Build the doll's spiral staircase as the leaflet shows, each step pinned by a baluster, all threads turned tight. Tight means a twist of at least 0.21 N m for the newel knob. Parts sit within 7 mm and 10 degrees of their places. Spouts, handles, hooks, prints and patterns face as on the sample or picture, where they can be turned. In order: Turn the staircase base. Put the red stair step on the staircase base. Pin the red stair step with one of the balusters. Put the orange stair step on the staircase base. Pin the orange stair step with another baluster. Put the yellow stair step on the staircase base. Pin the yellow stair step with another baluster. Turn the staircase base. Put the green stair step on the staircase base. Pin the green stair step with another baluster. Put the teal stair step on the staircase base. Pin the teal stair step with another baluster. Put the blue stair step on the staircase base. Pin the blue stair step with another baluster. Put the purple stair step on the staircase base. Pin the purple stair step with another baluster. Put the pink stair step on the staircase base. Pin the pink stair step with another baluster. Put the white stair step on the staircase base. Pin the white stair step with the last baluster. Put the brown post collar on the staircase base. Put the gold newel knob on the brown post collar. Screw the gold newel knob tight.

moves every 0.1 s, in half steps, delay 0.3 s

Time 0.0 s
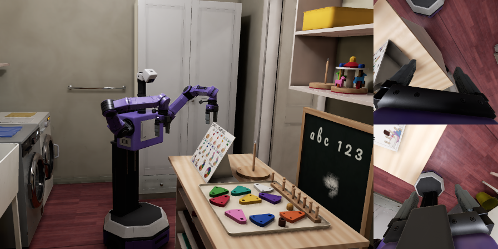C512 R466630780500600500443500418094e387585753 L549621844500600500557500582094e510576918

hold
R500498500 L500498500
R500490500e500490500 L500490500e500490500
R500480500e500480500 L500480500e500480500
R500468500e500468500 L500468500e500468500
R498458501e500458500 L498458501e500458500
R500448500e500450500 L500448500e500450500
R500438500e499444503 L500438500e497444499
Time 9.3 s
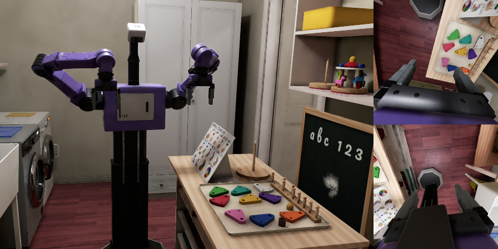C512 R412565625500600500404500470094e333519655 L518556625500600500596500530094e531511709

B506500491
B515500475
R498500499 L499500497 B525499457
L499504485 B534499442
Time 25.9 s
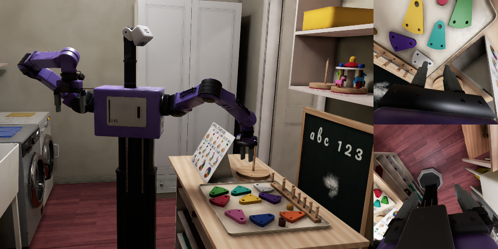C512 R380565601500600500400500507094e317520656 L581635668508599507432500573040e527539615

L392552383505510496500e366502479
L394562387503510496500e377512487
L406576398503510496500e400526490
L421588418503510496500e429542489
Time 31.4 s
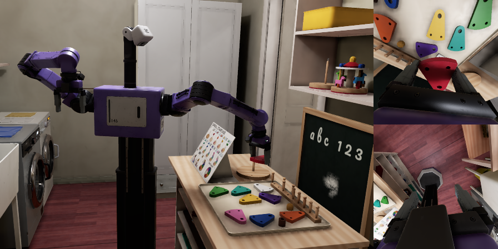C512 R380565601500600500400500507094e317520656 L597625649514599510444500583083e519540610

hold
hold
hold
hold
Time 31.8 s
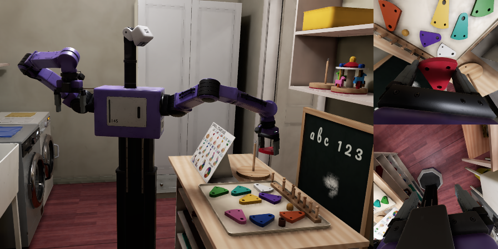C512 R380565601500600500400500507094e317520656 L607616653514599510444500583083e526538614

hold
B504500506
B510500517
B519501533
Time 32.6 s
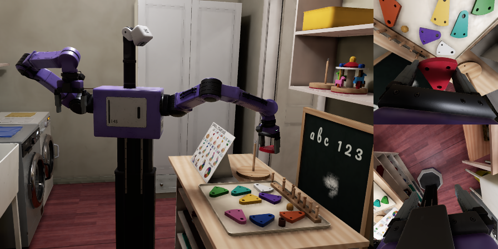C512 R383564595500600500400500503094e318520649 L608616656514599510440500580083e528538614

B546505585
B548505588
L500500500 B549506587
R502500498 B548506585
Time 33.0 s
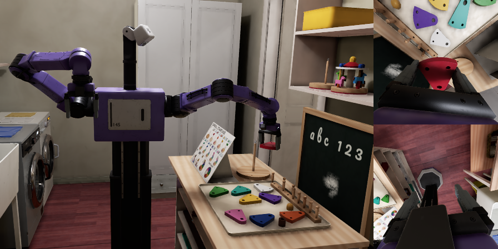C512 R404565571500600500401500484094e328520615 L612616675511599513426500567083e541538617

B547505580
B543505571
L500500502 B539504563
B533504553
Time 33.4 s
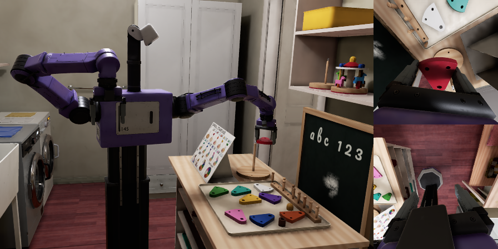C512 R435565548500600500408500461094e350520572 L612616699508599515412500548083e557538626

R495498503 L498498500 B526503540
B518503528
R493498503 L498498500 B511502515
R491498502 L498496500
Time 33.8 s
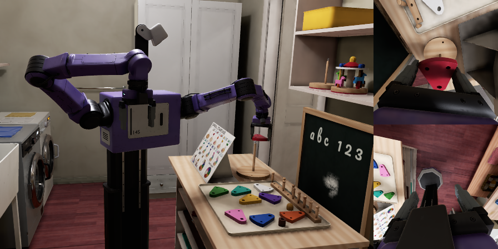C512 R462565536500600500417500445094e376519543 L609616717505599516405500531083e568538636

hold
hold
L498500499
hold
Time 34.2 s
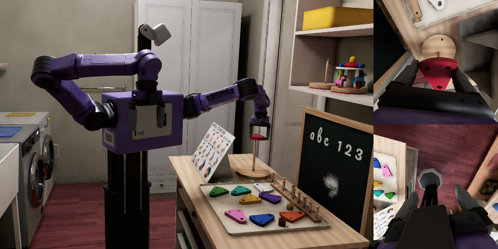C512 R467565533500600500419500442094e384520535 L608616719504599516404500527083e571538638

hold
hold
hold
hold
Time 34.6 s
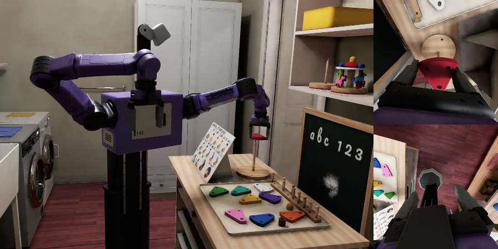C512 R467565534500600500419500442094e384520535 L608616719504599516404500527083e570538638

hold
hold
B500500500
hold
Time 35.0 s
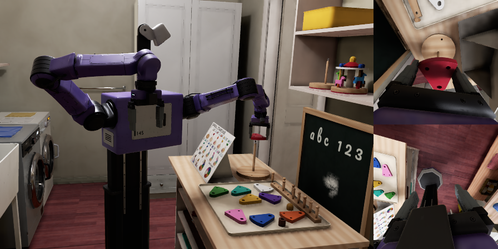C512 R467565534500600500419500441094e384520535 L608616719504599516404500527083e570538638

hold
L500516500
L502532499500498500500
L504542499
L504540499
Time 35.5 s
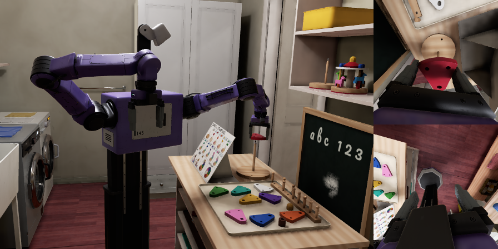C512 R467565534500600500419500441094e384520535 L608616719504599516404500527083e570538638

L502534501
L500528500
L498518499
hold
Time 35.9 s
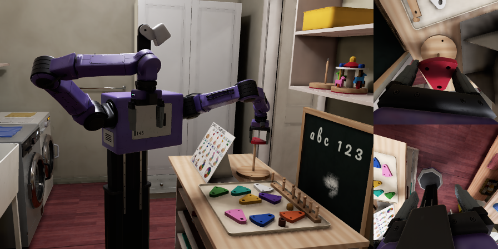C512 R467565534500600500419500441094e384520535 L608623719504599516404500526083e572540639

hold
hold
hold
hold
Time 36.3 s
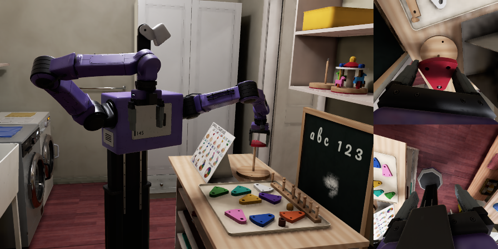C512 R467565534500600500419500441094e384520535 L608626719504599516404500526083e572542639

hold
L499500502
hold
L499504502
L500508500
L500510500e503512497
L500510500
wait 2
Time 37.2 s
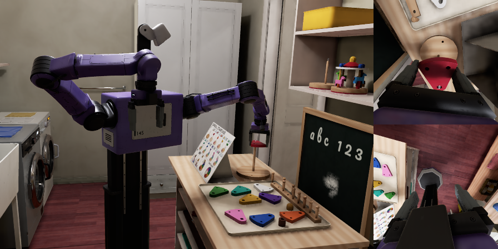C512 R467565534500600500419500441094e384520535 L608627719504599516404500526083e573542640

hold
L500514500
L500526500
L500538500
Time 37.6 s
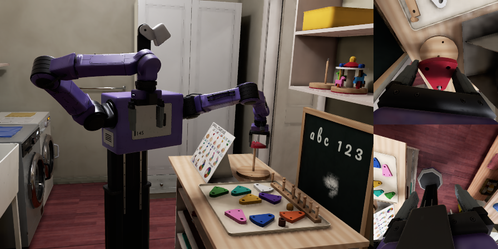C512 R467565534500600500419500441094e384520535 L608628719504599516404500526083e573543640

L499540502
L500542500
L500542500
L500542500498502499500
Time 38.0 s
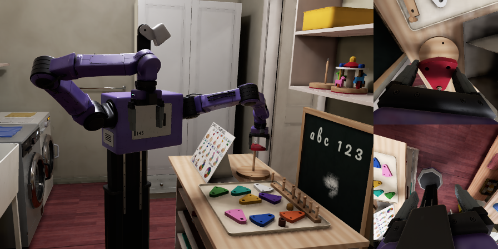C512 R467565534500600500419500441094e384520535 L608633719504599516403500526083e574545640

L500540500e508524508
L500540500e508526508
L500542500e508524510
L500542500499500502500e507522512
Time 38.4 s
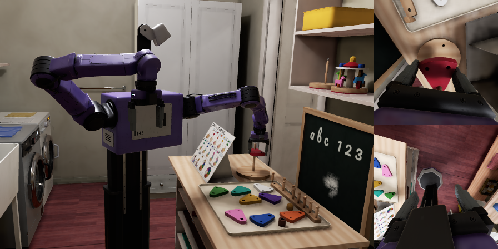C512 R467565534500600500419500441094e384520535 L608640719504599516404500527083e575548642

L500542500
L500542500
L500542500
L500542500
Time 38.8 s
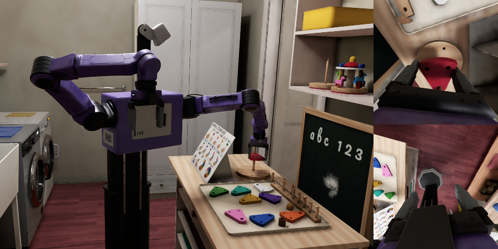C512 R467565534500600500419500441094e384520535 L608647719504599515404499527083e576552644

L500540500498500499500
L500542500
L500540500
L500542500
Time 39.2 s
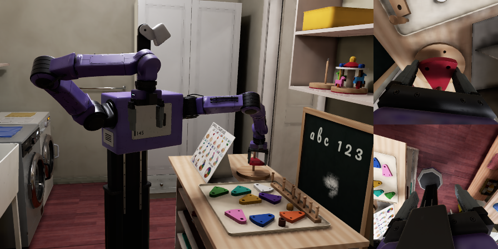C512 R467565534500600500419500441094e384520535 L608655719503599515404499527083e577555646

L500540500e504528509
L500540500
L500538500
L500534500
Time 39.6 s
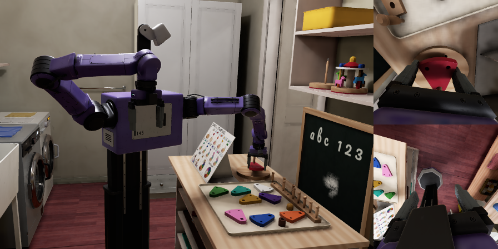C512 R467565534500600500419500441094e384520535 L608662719503599514404499527083e578559649

L500524500
L500514500
hold
hold
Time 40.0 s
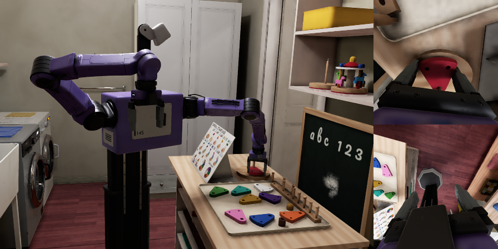C512 R467565534500600500419500441094e384520535 L608669719504599514404500527083e579563651

hold
L500500500500500500512
hold
hold
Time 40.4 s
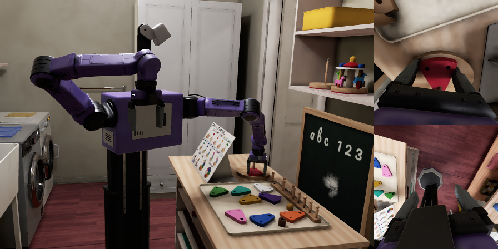C512 R467565534500600500419500441094e384519535 L608670719504599514404500527083e579564651

hold
L498488499
L498470499
L502444492498500499500
L508420479496502501500e492456467
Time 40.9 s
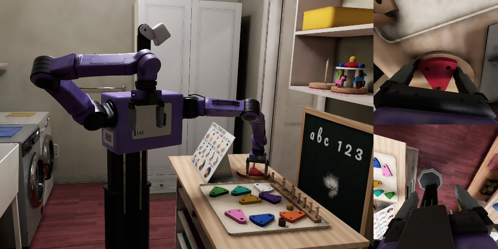C512 R467565534500600500419500441094e384519535 L608670719504599514404500527094e579564651

L515412452
L527422420493504502500
L536446394
L540472378493504502500e475474431
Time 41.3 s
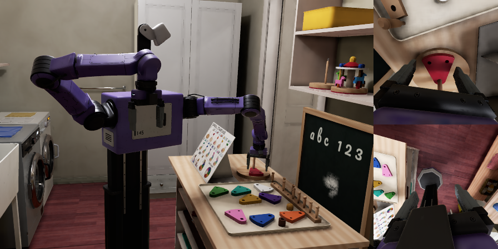C512 R467565534500600500419500441094e384519535 L609660718504599513404500527094e578559649

L541490374495502503500e474488433
L542500372493502502500e475500438
L544504373493502502460
L543504375496502501460
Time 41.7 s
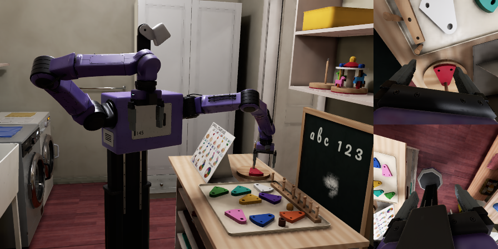C512 R467565534500600500419500441094e384520535 L615651700503599510404500529094e574551637

L542504372496504501460
L542504372496504501480e480508459
L542506372493504502500e481512464
L541506374e485518469
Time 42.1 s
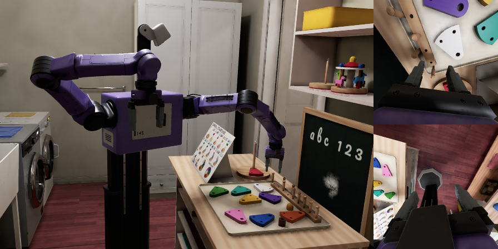C512 R467565534500600500419500441094e384520535 L622652678502600507405500530054e570551627

L541506374494502500500e486518474
L544504373494502500500e487520478
L541504376494502500500
L540502380496502501500
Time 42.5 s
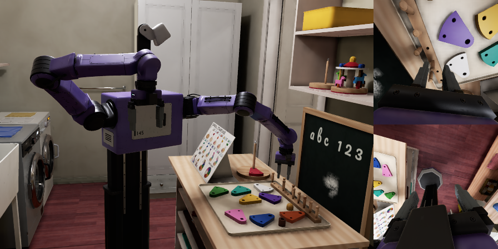C512 R467565534500600500419500441094e384520535 L630653656501600504405499532036e567553621

L533504399496502501500
L527502422
L517502453
L508500477
